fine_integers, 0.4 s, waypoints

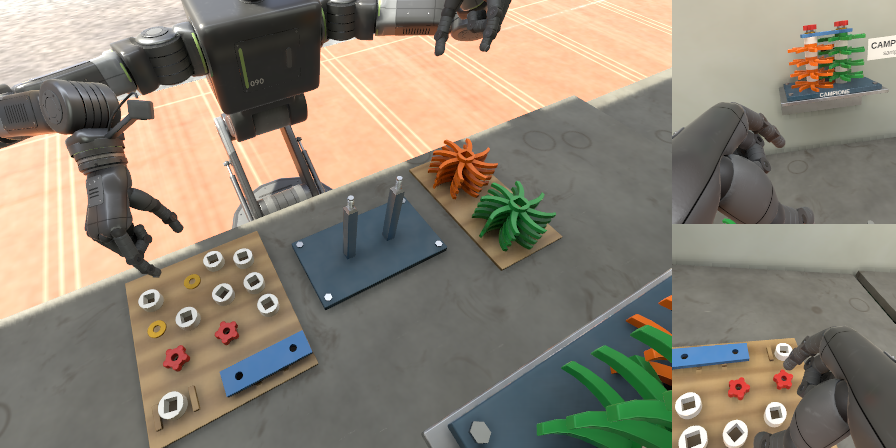R 527 -336 189, 24 31 -92, 84 -55 4, 46, tips 15 5 124, 15 89 125, 6 44 74, -10 40 66, -21 39 60. L 519 195 374, 45 -50 -74, -89 -19 -42, 44, tips 15 -6 125, 15 -87 126, 6 -43 74, -10 -41 66, -21 -39 60. Base. Camera 905 -223 626, -54 26 -80, 46 89 -1
52735,-33609,18890,-25713,-14033,-5521,4605,1535,532,12428,1539,8914,12524,598,4359,7431,-976,4027,6639,-2145,3930,5998,51894,19517,37402,20965,-19583,11146,4414,1539,-607,12458,1526,-8709,12572,604,-4332,7386,-995,-4054,6627,-2103,-3913,5969,0,0,0

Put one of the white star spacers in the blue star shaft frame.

50099,-38452,11401,-26179,-11552,-6948,3558,1535,1140,12427,1542,8131,12530,597,4365,7498,-985,4006,6669,-2129,3939,6000,50477,23147,36384,20168,-18470,13859,4196,1539,-606,12473,1526,-8767,12485,605,-4329,7464,-997,-4052,6529,-2105,-3910,5876,-3,1,-2
